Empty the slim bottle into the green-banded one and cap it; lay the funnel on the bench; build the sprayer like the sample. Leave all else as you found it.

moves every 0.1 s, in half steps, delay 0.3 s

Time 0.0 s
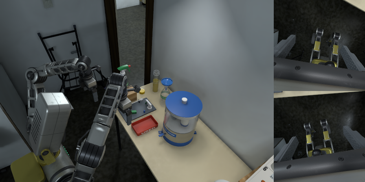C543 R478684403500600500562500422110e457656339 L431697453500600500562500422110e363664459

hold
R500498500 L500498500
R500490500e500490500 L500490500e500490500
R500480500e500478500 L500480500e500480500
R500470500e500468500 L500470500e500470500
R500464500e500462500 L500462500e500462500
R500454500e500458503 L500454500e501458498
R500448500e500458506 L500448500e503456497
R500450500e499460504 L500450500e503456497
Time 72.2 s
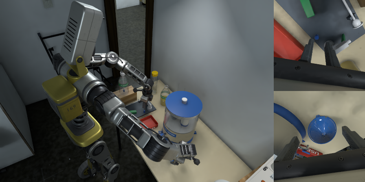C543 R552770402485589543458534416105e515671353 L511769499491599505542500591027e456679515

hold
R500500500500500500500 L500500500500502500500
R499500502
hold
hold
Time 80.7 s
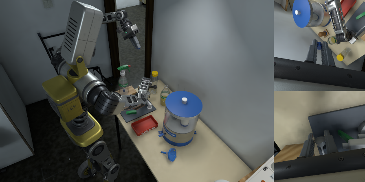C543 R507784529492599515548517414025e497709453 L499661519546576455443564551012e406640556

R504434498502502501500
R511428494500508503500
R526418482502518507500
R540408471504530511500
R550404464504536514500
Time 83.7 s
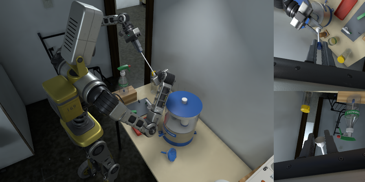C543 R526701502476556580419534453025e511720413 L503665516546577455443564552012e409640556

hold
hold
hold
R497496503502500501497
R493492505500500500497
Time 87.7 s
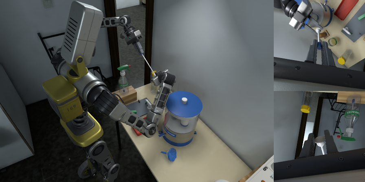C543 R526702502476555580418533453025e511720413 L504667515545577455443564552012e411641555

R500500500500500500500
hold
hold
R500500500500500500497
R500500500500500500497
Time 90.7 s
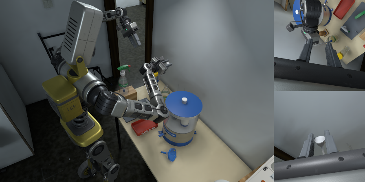C543 R552688523579514560558516420025e525700423 L498657520545577455443564552032e406638556

R500512500498504493500
hold
R500498500500500500500
hold
L502500501504496498500
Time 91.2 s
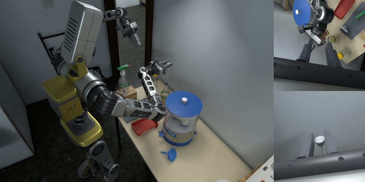C543 R553690524584501554554499416025e523702425 L498657520545577455443564552032e406638556

L505500504511488491500
L505500507520478483500
R500500500 L505500510525470477500
L506496511526470475500
L506496508524474478500
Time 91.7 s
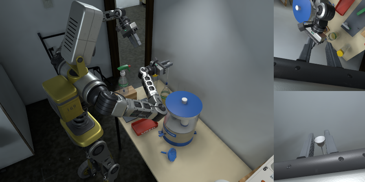C543 R553690524584501554554499416025e524702425 L499657522557577470442563552032e402637556

L503498505519482484500
hold
L500500503501498498500
hold
hold
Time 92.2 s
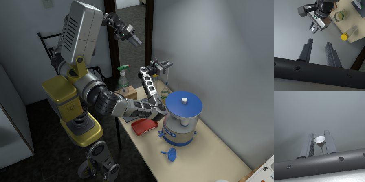C543 R553690524584501554554499416025e524702425 L500657523571570492443563552032e396632555

hold
R500512497
R500524497e500504494
R500528497
R501528498
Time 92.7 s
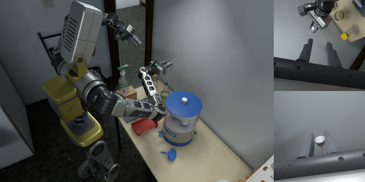C543 R553691524584501554554500416025e523702425 L500657523571570492443564552032e396632555

R500536500
R500546500
R500564500
R500582500e485522495
R499590502e483524498
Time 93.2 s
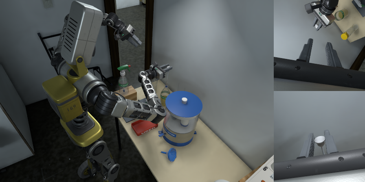C543 R553700524584501554554500416025e522705424 L500657523570570492443564552032e396632555

R500590500e479526500
R498590499e476526503
R498580499e478522505
R499562502e481516507
R500546500e486512507 L500500500
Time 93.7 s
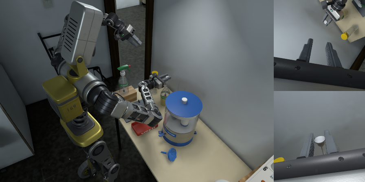C543 R553723523584501554554499416025e516712423 L500657523570570492443564552032e396632555

R500536500500500500497
R500530500499500502497
R500518500499500502497
R500506500500500500497
R498500499500500500497
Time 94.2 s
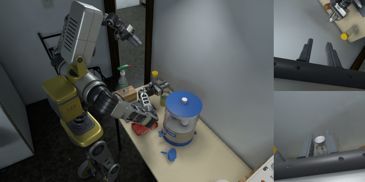C543 R553736524584501554554499416025e513715425 L500657523570570492443564552032e396632555

R500500500500500500497
R500500500500500500497
R500500500500500500497
R500498500500500500497
R500500500500500500497
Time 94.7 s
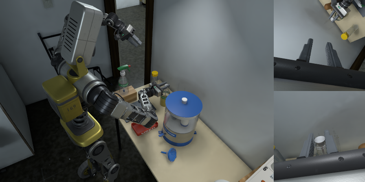C543 R553737524584501554554499416025e512716425 L500657523570570492443564552032e396632555

R500500500500500500497
R500500500500500500513
hold
hold
hold
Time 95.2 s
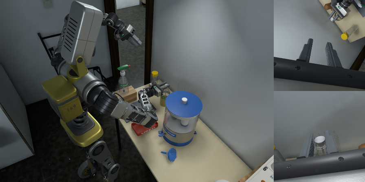C543 R553737524584501554554499416038e512716425 L500657523570570492443564552032e396632555

hold
hold
R497500497
R480500486
R461500475
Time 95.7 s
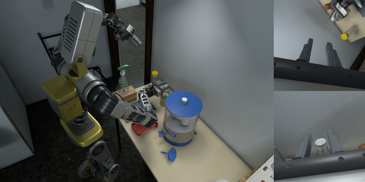C543 R553737524584501554554499416038e512716425 L500657523570570492443564552032e396632555

R445502469499500502500
R434506467495498503497e496512470
R419518478487490512497e497508473
R407530489479482521497e495508478
R393542495470476529500e493510484
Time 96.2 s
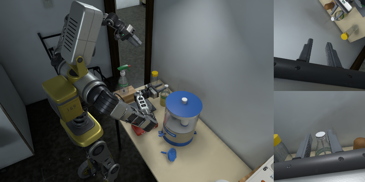C543 R539738516583505555555498417035e511719419 L500657523570570491443564552032e396632555

R386548494464474532500e494508492
R386550492457474534500e493504505
R390550487450476534500e491504516
R394550483446476532500e488504529
R395550478442476534497e486502538
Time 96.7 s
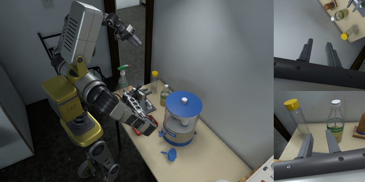C543 R513749515565541563572493431032e510720416 L500657523570570492443564552032e396632555

R394550473440476536500e481502544
R393548471442476537500e472504547
R393546471443474538500e468506549
R396540471446474538500e465506547
R414532474457478532500e467506538
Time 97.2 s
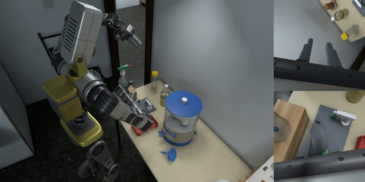C543 R481763508528589537590489457029e505722426 L500657523570570492443564552032e396632555

R435524481468484525500e472504526
R465514488483492514500e485502514
R488506495495498506500
hold
hold
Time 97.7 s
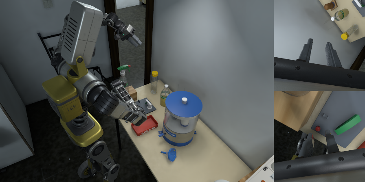C543 R464769503504599511596500473029e497723434 L500657523570570492443564552032e396632555

R500524503
R502548504
R503552505
R503544505
R500540506
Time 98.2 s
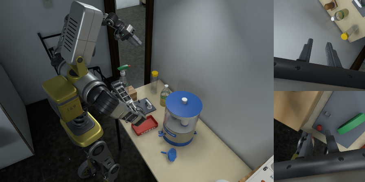C543 R464775503503599511596500473029e496724434 L500657523570570492443564552032e396632555

R500536503
R502520501
hold
hold
R500500500500500500480
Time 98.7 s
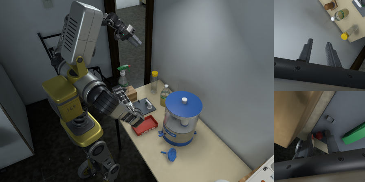C543 R464785504503599511596500473029e494725433 L500657523570570492443564552032e396632555

hold
hold
hold
hold
hold
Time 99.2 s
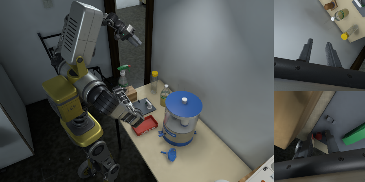C543 R464785504503599511596500473029e494725433 L500657523570570492443564552032e396632555

hold
hold
hold
hold
R500478500 L505526491493494505500
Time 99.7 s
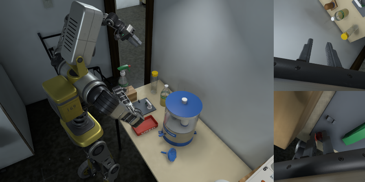C543 R464785504503599511596500473015e494725433 L500657523570570492443564552032e396632555

R500454500 L512554484484486513500
R508438497502502501500 L518584473476478519500e541504495
R519434487506506505500 L523604467469472524500e552508495
R536426476512512510500 L524616463467470527500e563516491
R550418466517516514500 L525618461468468528500
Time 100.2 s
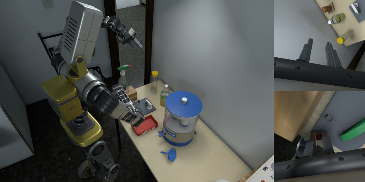C543 R465776504502599512596501473015e496724433 L502667520565575490433563539032e401633555

R557414462520518517500 L524618460470466529500
R559412459518518518500e552478421 L524618463472464529500
R561412460519518521500 L523618464475464532500
R561410463519518521500 L523618467478464531500
R556412466520520525500 L524620476485466532500
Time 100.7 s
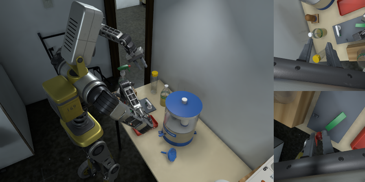C543 R479751494491595529589521460015e509721416 L510702509546587484411545494032e420640551

R550412472521524531500 L523620485494468532500
R544416482520526535500 L522620495503470534500
R538420493519528543500 L523620504508474533500
R530424502518528550500 L522616511514478533500
R525426508517528554500 L520610514515480531500
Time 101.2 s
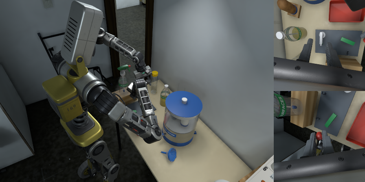C543 R492730487477585547573548450015e516714397 L515732504524596487408518466032e441655540

R521424513514528557500 L515590510512484523500
R521424515513528561500 L510568506510490513500
R518434513511522554500 L506538505506496505500
R513448509508514543500
R508470507505508525500
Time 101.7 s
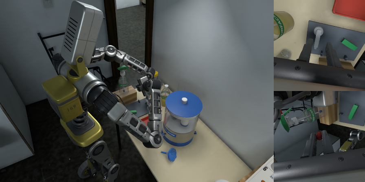C543 R499709489455559567525581446015e515715391 L520758506501600499413500452032e455674520

R502490504501502508500
R500500500
hold
R500502500500500500500
hold
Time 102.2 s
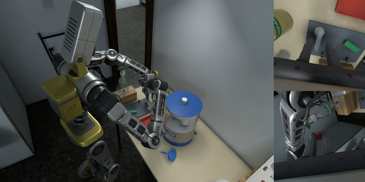C543 R501702490449546573504586448015e514716391 L520760507500600500413500451032e455676519

hold
hold
hold
L499524502
L499544502
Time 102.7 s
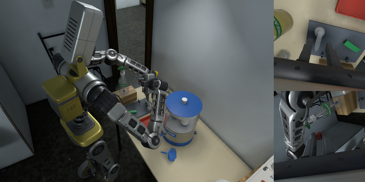C543 R501702490449546573504586448015e514716391 L520760507500600500413500451032e455676519

L498550499
L501542498
L500538500
L500532500
L500520500
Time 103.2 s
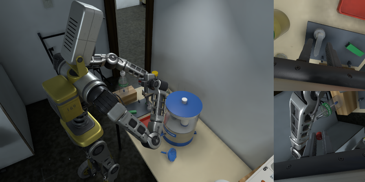C543 R501702490449546573504586448015e514716391 L520769507500600500413500451032e455683514

hold
hold
L500500500500500500476
hold
L500500500
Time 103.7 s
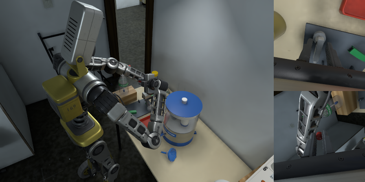C543 R501702490449546573504586448015e514716391 L520774507500600500413500451032e455687511

hold
hold
hold
L500476500
L500452500500502500500e497468537
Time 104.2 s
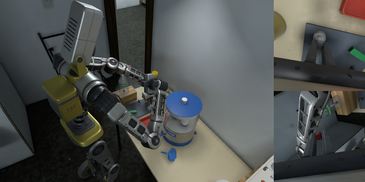C543 R501702490449546573504586448015e514716391 L520774507500600500413500451013e455687511

L500440503500506500500
R499500502 L499442502498514499500
L493452505497534497500
L491464508495556493500
R500500500 L489470509496568489500
